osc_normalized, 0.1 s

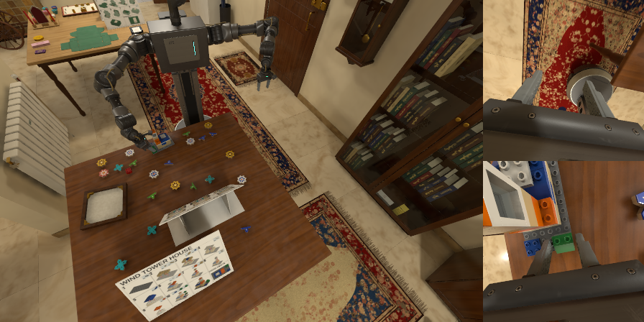R 574 -372 47, -9 33 -94, 96 26 0, 40. L 407 500 212, 0 0 -100, 14 -99 0, 70. Base. Camera 1540 -151 1156, -50 23 -83, 36 93 5

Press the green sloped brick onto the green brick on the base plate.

[-0.012, -0.001, 0.081, -0.009, -0.004, 0.000, 0.27, 0.000, 0.000, 0.000, 0.000, 0.000, 0.000, -0.27, 0.000, 0.000, 0.000]
